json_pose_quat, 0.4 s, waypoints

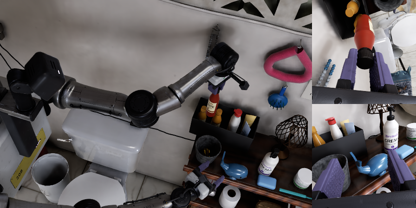R 696 229 1000, 53 85 0, 85 -53 0, 68. L 616 466 1200, 0 4 -100, -51 -86 -3, 23. Base. Camera 627 -462 2281, -15 58 -80, 95 31 5
{"right": {"position": [0.696, 0.229, 1.000], "rotation": [0.341, -0.620, -0.343, -0.618], "gripper": 0.068}, "left": {"position": [0.616, 0.466, 1.200], "rotation": [0.018, -0.964, 0.263, 0.003], "gripper": 0.023}, "base": [0.000, 0.000, 0.000]}

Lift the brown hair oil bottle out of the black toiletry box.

{"left": {"position": [0.651, 0.382, 1.178], "rotation": [0.010, -0.887, 0.462, 0.007], "gripper": 0.000}}
